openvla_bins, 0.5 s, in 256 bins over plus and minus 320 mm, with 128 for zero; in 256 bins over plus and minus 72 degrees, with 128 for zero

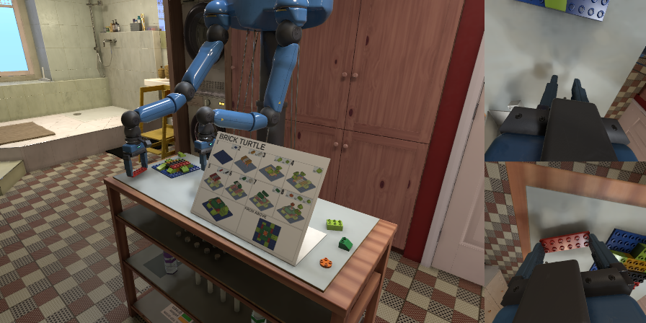R -465 34 1319, 0 93 36, 36 -33 87, 89. L -151 23 1289, 0 93 36, 71 -25 66, 30. Base. Camera 554, 0 -93 -36

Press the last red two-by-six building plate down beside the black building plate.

147 109 137 128 142 134 209 128 128 128 128 128 128 82 128 128 128
